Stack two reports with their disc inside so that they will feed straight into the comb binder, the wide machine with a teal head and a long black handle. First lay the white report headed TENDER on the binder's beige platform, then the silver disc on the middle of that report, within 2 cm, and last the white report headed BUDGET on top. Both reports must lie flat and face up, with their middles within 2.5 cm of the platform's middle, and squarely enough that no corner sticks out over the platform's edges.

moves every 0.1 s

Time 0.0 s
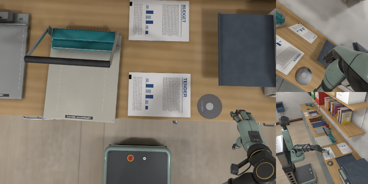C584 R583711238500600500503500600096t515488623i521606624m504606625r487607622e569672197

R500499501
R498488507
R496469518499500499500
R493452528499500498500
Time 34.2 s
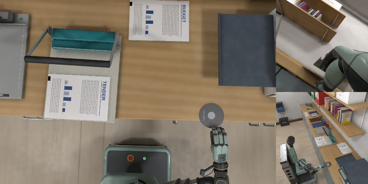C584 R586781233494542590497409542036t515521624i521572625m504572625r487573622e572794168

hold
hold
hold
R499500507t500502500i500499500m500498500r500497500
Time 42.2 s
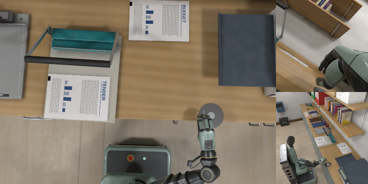C584 R566770249495559581496419559018t515530624i521563625m504563625r487564622e558777180

R436497539496500499500
R434498536497500499500
R433498534497499500500
R431498531497499500500
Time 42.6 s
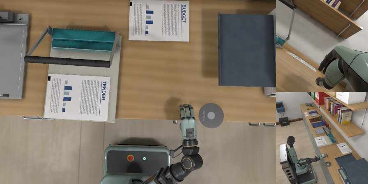C584 R546770260495562578496422562018t515530624i521563625m504563625r487564622e542775188

R430497529497499500500
R429497526496500500500
R428497523496500500500
R427498519496500500500
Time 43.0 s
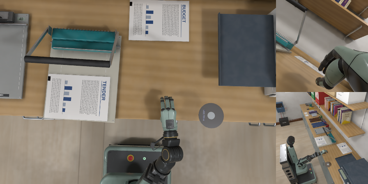C584 R524769268495566575496425566018t515530624i521563625m504563625r487564622e525773195

R427498516497499500500
R426498512497499500500
R426498509497499500500
R425498505497499500500
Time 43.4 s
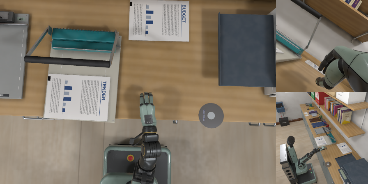C584 R502769272495569573496427569018t515530624i521563625m504563625r487564622e508771198

R426497502497500500500
R426498498497500500500
R426498495497500500500
R427498490497499500500
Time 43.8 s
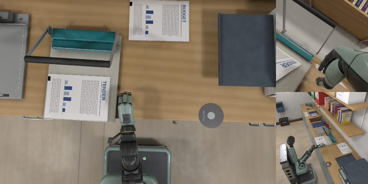C584 R479769272496571570496430571018t515530624i521563625m504563625r487564622e490770199

R427498487497499500500
R428497484497499500500
R429498481497499500500
R430498478497499500500
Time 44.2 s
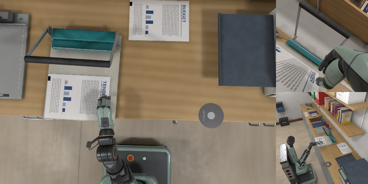C584 R456768267496573568495432573018t515530624i521563625m504563625r487564622e473767197

R431498475
R433498473497499500500
R436498472
R440499471
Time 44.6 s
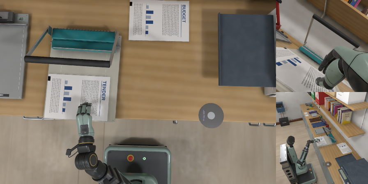C584 R436768259496575566495434575018t515530624i521563625m504563625r487564622e456765192

R443499470498500501500
R445499470498500501500
R450499472
R464499480498499500500
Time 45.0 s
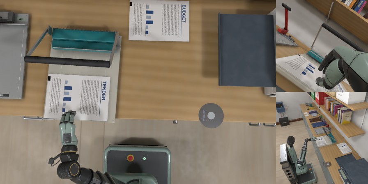C584 R419768250496576565495435576018t515530624i521563625m504563625r487564622e442764185

hold
hold
R498499499
hold
hold
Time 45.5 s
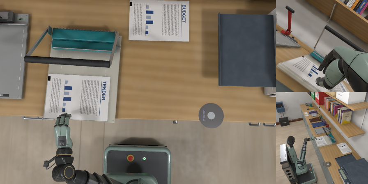C584 R415768248495577564495436576018t515530624i521563625m504563625r487564622e438763183

hold
hold
R502499501
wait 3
R501500501
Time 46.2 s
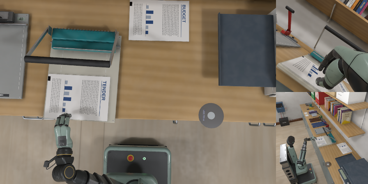C584 R415768248495577564495436576018t515530624i521563625m504563625r487564622e438763183

R501505501
R501510501
R501514501
R501515502
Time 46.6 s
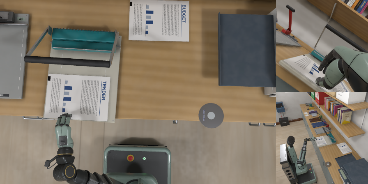C584 R415771248495577564494436576018t515530624i521563625m504563625r487564622e438765183

R502511506
R505506510
R506502514
R507500516
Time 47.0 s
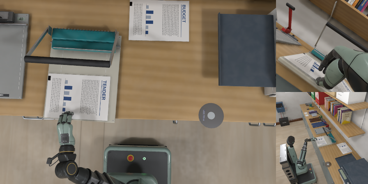C584 R417773251495577564495436576018t515530624i521563625m504563625r487564622e439767185

R507500517
R507500517
R507500517
R507500518
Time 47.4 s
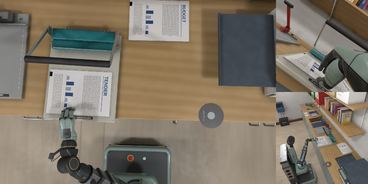C584 R418773256495577564494436576017t515531624i521563625m504563625r487564622e441767189

R507500518t500500501
R507500518
R507499517t500499501
R507499516
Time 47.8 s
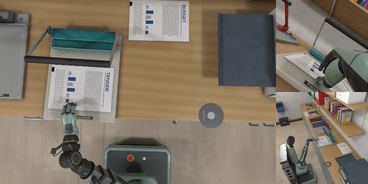C584 R420773261495577564495436576017t515531625i521563625m504563625r487564622e442767193

R505500512
R503499507
R501494501t499498500
R499488496
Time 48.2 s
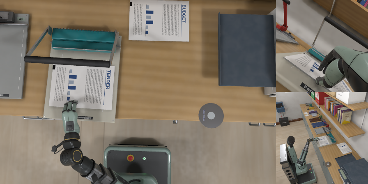C584 R421772263495577564495436576018t515530625i521563625m504563625r487564622e443767195

R498483493
R497481493t500500499
R498485495
R499491497t500501500
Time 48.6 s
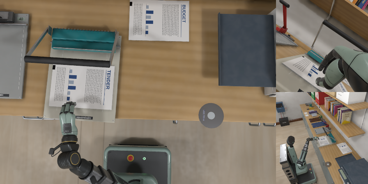C584 R420767261495577564495436576018t515530624i521563625m504563625r487564622e442762194

hold
hold
hold
hold
R522500507501500500500t500497500i500503500m500504500r500503500
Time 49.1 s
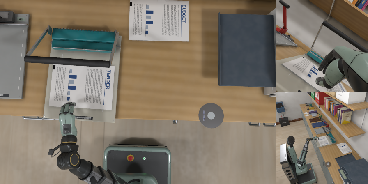C584 R420767260495577564495436576018t515530625i521563625m504563625r487564622e441762194

R544501512t500493500i500507500m500507500r500507500
R562501517502500500500t500491500i500509500m500509500r500508500
R570501518503500500500i500506500r500506500
R572501518
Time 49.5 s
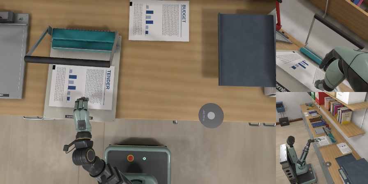C584 R438767265495575566494434575035t515522625i521572625m504572625r487572622e454763196

R573501517503501500500
R573501515503501500500
R574501514504501501500
R574501513
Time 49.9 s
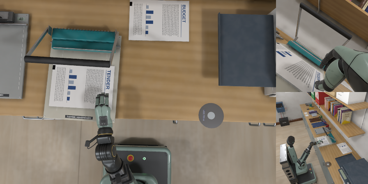C584 R460767270495573568495432573036t515521625i521572625m504573625r487573622e472766198

R574501511503501500500
R574501510503501500500
R575501508504501500500
R575501506504501500500
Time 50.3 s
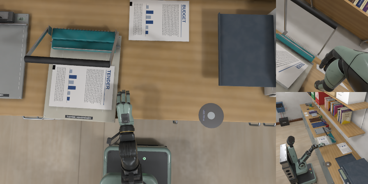C584 R483768272495571570495430571036t515521625i521572625m504573625r487573622e489768200

R575501503504501500500
R575501501504501500500
R575502499
R575502497503500500500
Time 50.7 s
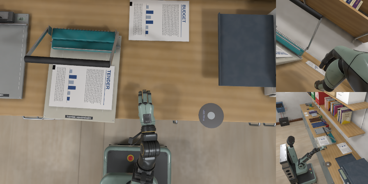C584 R506768273495568573495427568036t515521625i521572625m504573625r487573622e507770199

R574502494504500500500
R574502491504501500500
R573502488504501500500
R573502484504501500500
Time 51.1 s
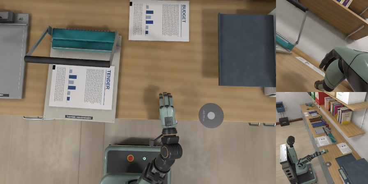C584 R528769269494565576495424565036t515521625i521572625m504573625r487573622e524772197

R572502481504501500500
R571502477504501500500
R569502474504501500500
R567502470504500500500
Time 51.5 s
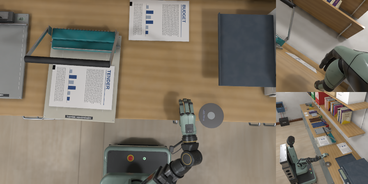C584 R550769262494562579496421561036t515521625i521572625m504573625r487573622e542774192

R565502466504500500500
R563502462504500500500
R561502458504500500500
R558503454503500500500
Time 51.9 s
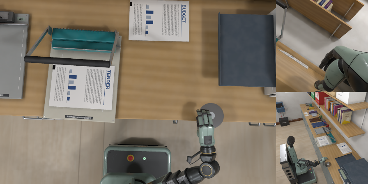C584 R569770250494558582496418557036t515521625i521572625m504573625r487573622e558776183

R554504452504500500500
R548511454506501501500
R539520460509501501500
R526531472511500501500
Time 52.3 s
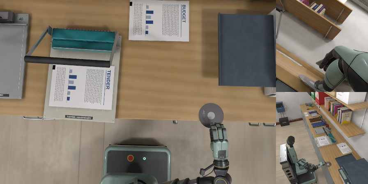C584 R584773236494551586496414551036t515521625i521572625m504573625r487573622e570781172

R514538484512500501500
R505531494510500501500
hold
R500508500
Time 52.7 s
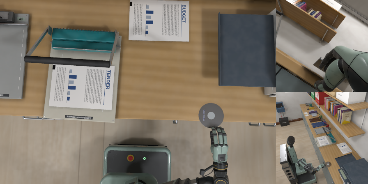C584 R586782233494542591497409542036t515521625i521572625m504573625r487573622e572794168

hold
R500501501
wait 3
R499500501
hold
hold
R499500501
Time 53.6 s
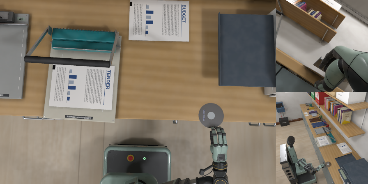C584 R586782233494542591497409542036t515521625i521572625m504573625r487573622e572795168

hold
hold
R499500508t500505500i500497500m500497500r500496500
R499500515t500507500i500495500m500496500r500494500
R498500521m500496500
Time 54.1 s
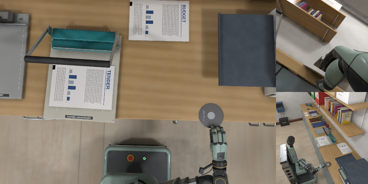C584 R586782236494542591497409542028t515526625i521569625m504570625r487568622e571795170

R499499522t500506500i500495500m500496500r500494500
R498499517t500505500i500495500m500496500r500494500
Rt500505500i500495500m500496500r500494500
Rt500505500i500495500m500496500r500494500
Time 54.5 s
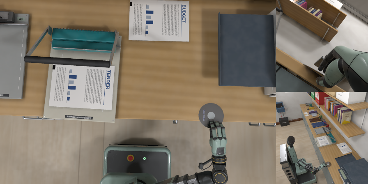C584 R585782241494542591497409542017t515532625i521563625m504565625r487561622e571795174

Rt500505500i500495500m500496500r500494500
Rt500505500i500495500m500496500r500494500
Rt500505500i500495500m500496500r500494500
Rt500505500i500495500m500496500r500494500
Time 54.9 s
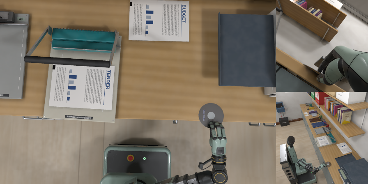C584 R585782241494542591497409542005t515538625i521557626m504560625r487554622e571795174

Rt500505500i500495500m500496500
Rt500505500i500494500m500495501r500499499
R500498501t500501499i500499499m500495500
R500489501501500500500m500495500
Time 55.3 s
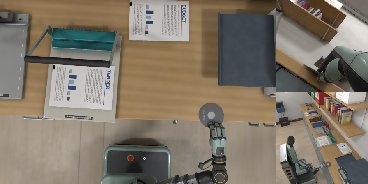C584 R585782241494542591497409542002t515538625i521555626m504555626r487553622e571794174

R500477502502500500500t500507498i500494498m500499499r501499499
R500466505503500500500t501514496i499490498m500499499r501499500
R501460509504500501500t502519494i499487497m501498498r500498499
R501455515505500501500t502519492i499487495m501496497r500498499
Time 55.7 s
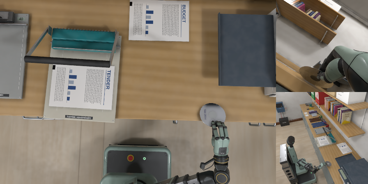C584 R586772242494539592497408539000t515541625i521553626m504554625r487553622e572789176

R501456519506500501500t502518493m501495498r500497499
R500466516m500496499
R500480511504500500500m500497499
Rr501496498
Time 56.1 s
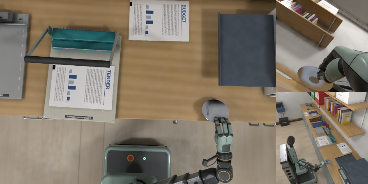C584 R586762247494535594498406535000t515542624i522552626m504553625r487553622e573781180

R499497502
R499499501
hold
R497499502
R480495511
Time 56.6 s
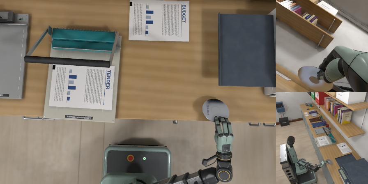C584 R586762247494534594498406534000t516542625i522553626m504553625r488552621e573781180

R461490520
R444486528
R436484531
R432484531
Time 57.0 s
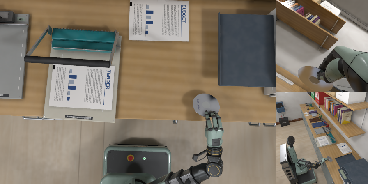C584 R572758254494534594498406534000t516542625i522553626m504553625r488552621e561779186

R431484530
R430486528
R429487527
R428488526
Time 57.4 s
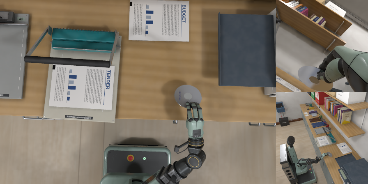C584 R551754263494534594498406534000t516542625i522553626m504553625r488552621e544777192

R427489525
R427491523501499500500
R427492522
R426494520
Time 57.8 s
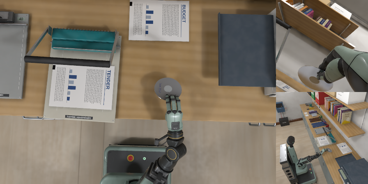C584 R529751271494534594498406534000t516542624i522553626m504553625r488552621e526775197

R425495519500499500500
R424496516
R424497515
R424499513
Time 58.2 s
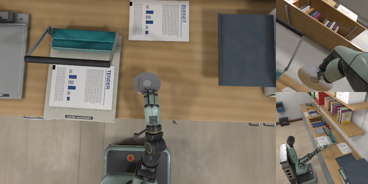C584 R506750277494534594498406534000t516542624i522553626m504553625r488552621e509774202

R424500511
R424502509
R424503508
R423505506
